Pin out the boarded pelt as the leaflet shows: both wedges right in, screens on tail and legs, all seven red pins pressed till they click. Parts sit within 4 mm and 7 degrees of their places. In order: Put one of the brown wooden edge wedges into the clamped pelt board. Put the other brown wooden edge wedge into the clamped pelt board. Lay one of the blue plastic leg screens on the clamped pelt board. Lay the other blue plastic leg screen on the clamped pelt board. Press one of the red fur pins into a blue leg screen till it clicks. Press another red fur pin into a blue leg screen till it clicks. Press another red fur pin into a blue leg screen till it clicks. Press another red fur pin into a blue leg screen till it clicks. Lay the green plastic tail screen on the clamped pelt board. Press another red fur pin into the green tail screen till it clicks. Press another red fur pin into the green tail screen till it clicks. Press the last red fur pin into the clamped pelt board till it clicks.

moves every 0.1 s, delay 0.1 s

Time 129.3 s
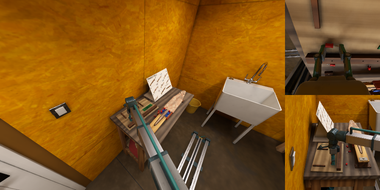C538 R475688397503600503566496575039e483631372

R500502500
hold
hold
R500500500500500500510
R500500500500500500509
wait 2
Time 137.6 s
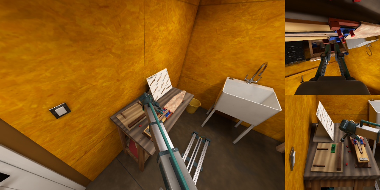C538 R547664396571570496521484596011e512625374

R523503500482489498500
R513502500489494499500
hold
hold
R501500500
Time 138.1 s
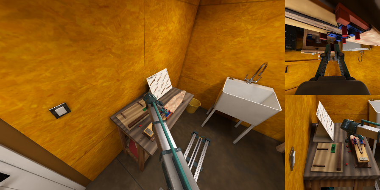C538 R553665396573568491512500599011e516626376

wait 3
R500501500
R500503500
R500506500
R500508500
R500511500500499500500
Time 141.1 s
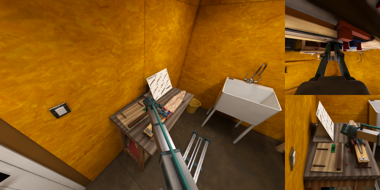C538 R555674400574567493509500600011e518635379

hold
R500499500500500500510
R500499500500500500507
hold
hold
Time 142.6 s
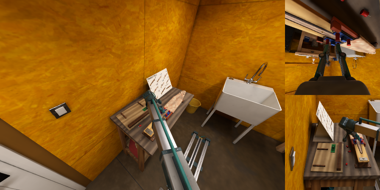C538 R546665408560580495494511599018e517620388

R446501557487469534500
R446512557490468534500
R447522555493468533500
R452530550496471529500
R459534543499475525500
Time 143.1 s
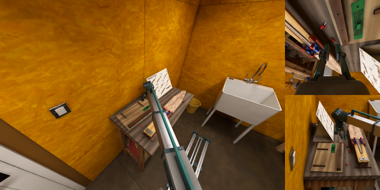C538 R526668429522597498450513585018e517615408

R469531532500481519500
R478524522501486514500
R487515512
hold
R498503502
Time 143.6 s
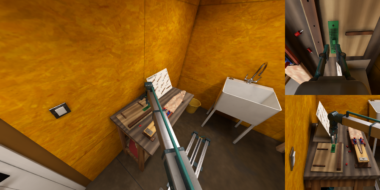C538 R515676437502600500432501574018e517620413

R500501501
hold
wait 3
R500504500500500500506
R500508500
R500514500
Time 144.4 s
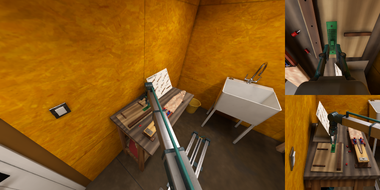C538 R514677438500600500432500573018e517621413

R501519501
R501522501
R501522501
R500519500
R500514500
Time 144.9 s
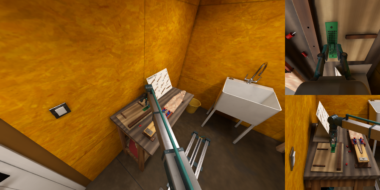C538 R515685438500600500431500573024e518629413

hold
hold
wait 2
R500500500500500501476
hold
hold
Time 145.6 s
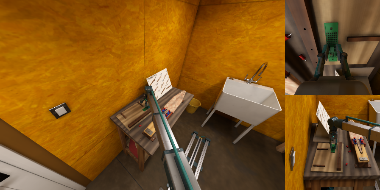C538 R514688438500600500431500573024e518630413

R500500500500500500500
hold
hold
R500499500
R500497500
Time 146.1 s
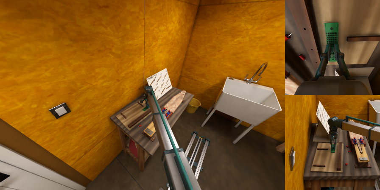C538 R515689441500600500430500572011e519631416

R500492500
R500486500
R501479498
R503473494
R506467485
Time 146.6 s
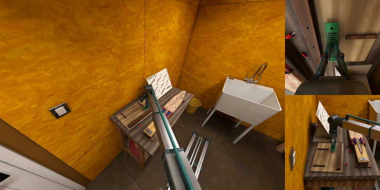C538 R515683438500600500431500573011e518627413

R511461474500499500500
R516459461500498500500
R522462448500497500500
R526469438500497500500
R528478430500496500500
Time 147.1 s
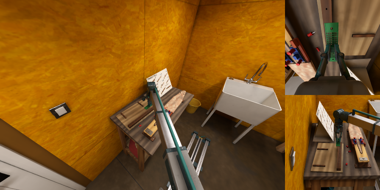C538 R521667423500600501430499571011e524612397

R530487426500496500500
R531497424499496499500
R531504427499497499500
R528508433499497500500
R522508445500497500500
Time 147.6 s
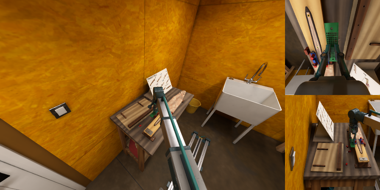C538 R532665394500600500426500568011e534611369

R517507460
R510505475
R505503487
hold
hold
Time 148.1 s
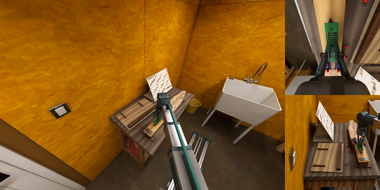C538 R538669386500600501424500565011e540614361

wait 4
R500502500
R501505500
R501509500
R501513500
R500515500
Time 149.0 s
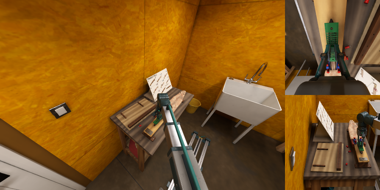C538 R538670386500600501424500565011e540615361

R500514500
R500511500
R500507500
hold
hold
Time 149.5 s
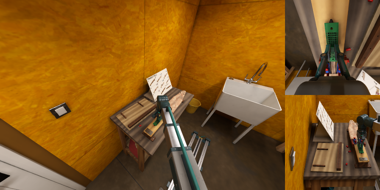C538 R537673383500600501425500566011e538618358

hold
R500501500500500500510
R500501500500500500507
hold
hold
hold
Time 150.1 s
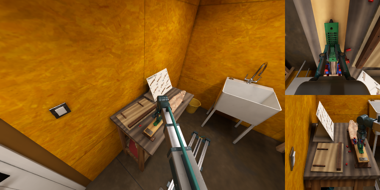C538 R537674383500600500425500566018e538618358

hold
R500499500
R500496500
R500492501500501500500
R500487502500503500500
R500484506500509500500
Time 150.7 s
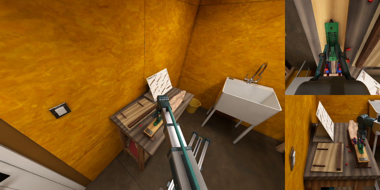C538 R537672383500600500426500567018e538617358

R499483512500516500500
R499486518500526500500
R499491524500535500500
R498496529500542500500
R498498532500546500500
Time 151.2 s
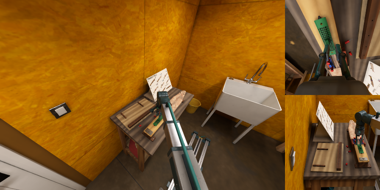C538 R538668392500600500446500584018e540614366

R498499534500548500500
R497500536500549500500
R497501539500549500500
R495502541500548500500
R494507537500544500500
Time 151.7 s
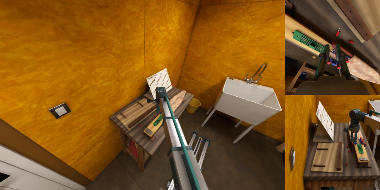C538 R537668407500600500514500599018e538614382

R494515528500538500500
R495525513500530500500
R496532498500520500500
R497533489500512500500
R498529485
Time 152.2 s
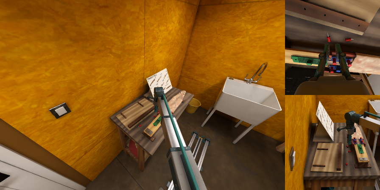C538 R534676409500600500552500585018e535620385

R499520488
R499512492
hold
hold
hold
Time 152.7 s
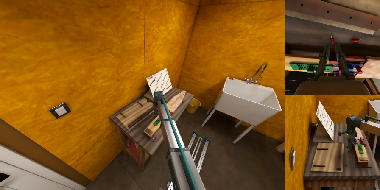C538 R533681406500600500554500584018e535625382

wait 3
R500503500500500500509
R500507500
R500514500
R500520500
R500523500
R500523500
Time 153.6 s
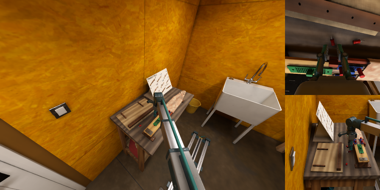C538 R534687409500600500552500585027e536631385

R500518500
R500513500
R500508500
hold
hold
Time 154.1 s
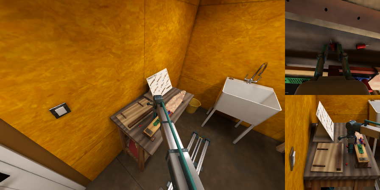C538 R533692406500600500554500584027e535634382

hold
hold
R500500500500500500473
hold
hold
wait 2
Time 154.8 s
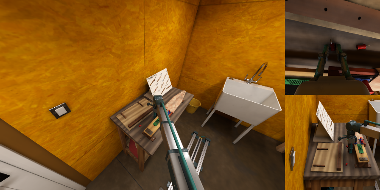C538 R533692406500600500554500584012e535634382

hold
hold
hold
R500498500
R500496500
R500491500
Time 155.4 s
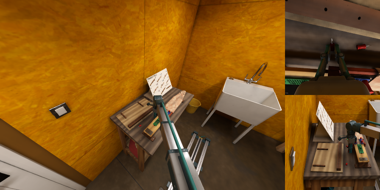C538 R533691406500600500554500584011e535634382

R500485500
R500479500501502501500
R500474501502505503500
R499471502503512506500
R499470504504520510500
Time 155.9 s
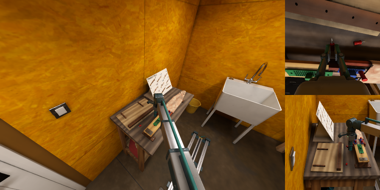C538 R534685410498600501556500583011e537628384

R498472505505528514500
R498473506505535518500
R498473507504540521500
R497474507502542524500
R497475507500542526500
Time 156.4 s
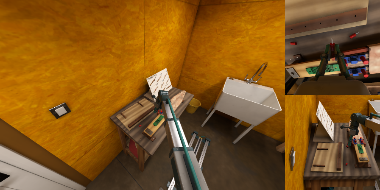C538 R533674412478597513586513550011e546620380

R497477504498542528500
R497481500496541529500
R498486496494540530500
R498490491492538531500
R498494487490537533500
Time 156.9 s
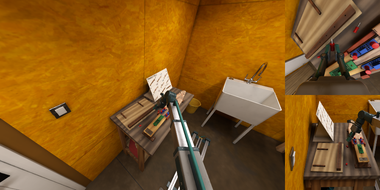C538 R531666409454584528587549497011e556619368

R498496484488535534500
R498498483486533535500
R499498483484531536500
R499498483483529536500
R499498482481527537500
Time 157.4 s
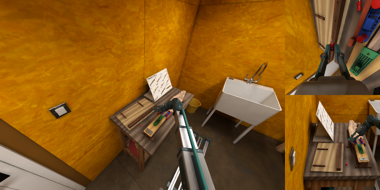C538 R531666405433564538546576454011e566629359

R499499480480525538500
R499500476479523539500
R499501472478520540500
R500502467476517540500
R500502463475515541500
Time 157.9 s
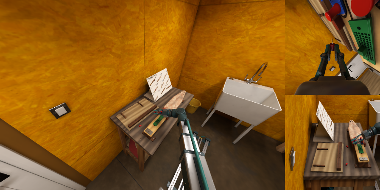C538 R530665393421537548487567427011e570641341

R500503460475512541500
R500504458474510541500
R500504460475507539500
R500503463477504536500
R501502470481502530500
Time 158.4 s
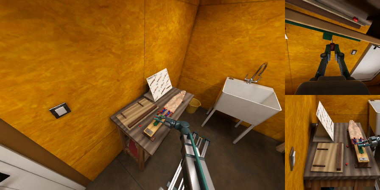C538 R529666378415508552451522416011e572655325

R501502477486501523500
R500501486491500515500
R500501492
hold
hold
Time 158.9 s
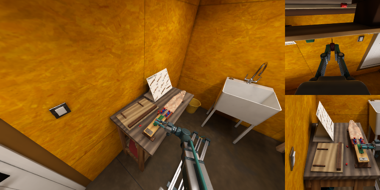C538 R531668374414496551449500414011e575662322

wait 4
R500502500
R500503500
R500505500499500501500
R500507500
R500509500
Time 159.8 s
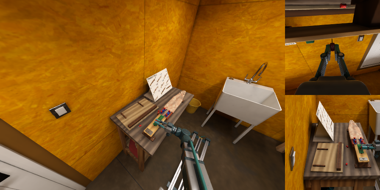C538 R530667371415496552448499415011e572662319

R500510500499500500500
R500510500499500500500
R500509500
hold
R500505500
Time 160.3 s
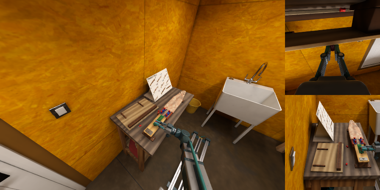C538 R531672374414496551449498414011e575666323

R500504500
hold
hold
hold
R500503500
R500505500
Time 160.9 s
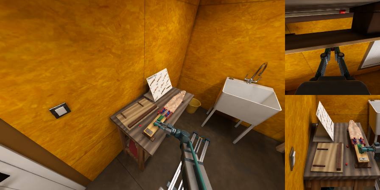C538 R531673374414496551449498414011e575667323

R500508500
R500510500
R500511500
R500511500
hold
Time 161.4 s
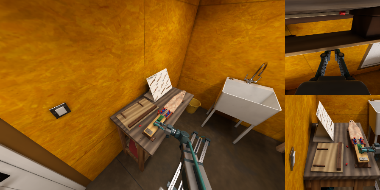C538 R531675375414495551449498414011e575669323

hold
R500503500
R500500500
R500499500
hold
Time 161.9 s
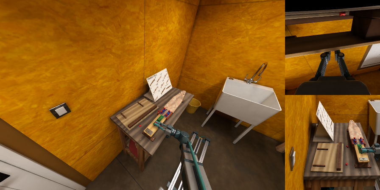C538 R531675375414496551449498414011e575669323

hold
hold
R500499500500500500510
R500499500500500500507
hold
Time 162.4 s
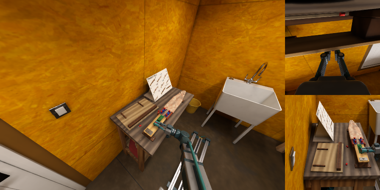C538 R530674371415497552448498415016e572667319

hold
R500499500
R500496500
R500491500
R499484500499500499500
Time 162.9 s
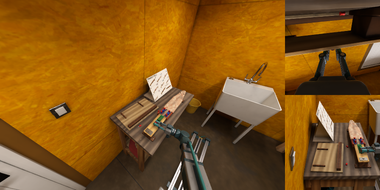C538 R530673371415497552448498415018e572666319

R496479501496500497500
R490477502491500492500
R483480503485500486500
R475486505479501480500
R469492506473502474500
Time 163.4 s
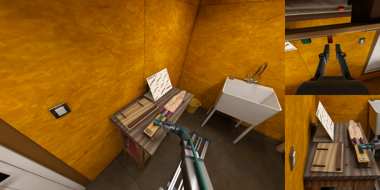C538 R525665372415514551448493415018e568651319

R465498507470504470500
R464501507468506467500
R464502507468508466500
R465504508468509465500
R465506508469511464500
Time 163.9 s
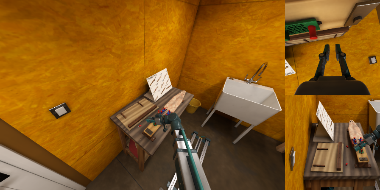C538 R512665375432561540439483423018e552632326

R465512508470512463500
R465520507471513462500
R467529506474512463500
R470535506477512466500
R475534504482510472500
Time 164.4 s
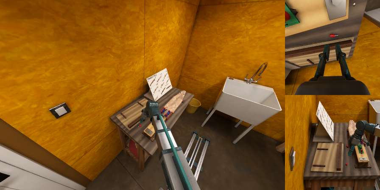C538 R499675380480597511421491440018e517621349

R481528503487507479500
R488519502492504486500
hold
hold
hold
